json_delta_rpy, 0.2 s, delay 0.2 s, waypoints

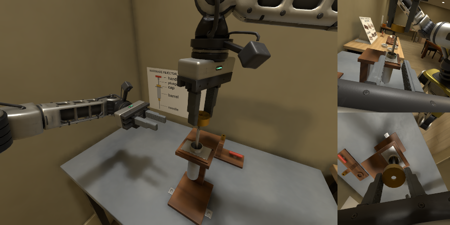R 387 -76 357, 0 0 -100, -62 79 0, 42. L 452 28 296, -53 -85 0, -85 53 0, 34. Base. Camera 131 -1 506, 88 -1 -48, -1 -100 0

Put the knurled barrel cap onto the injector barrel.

{"right": {"position": {"x": 0.0, "y": 0.0, "z": -15.0}, "grip": 0.31}, "left": {"position": {"x": 0.1, "y": 0.0, "z": 0.0}}, "base": {"forward": -0.2, "left": -0.1, "turn_left": 0.0}}
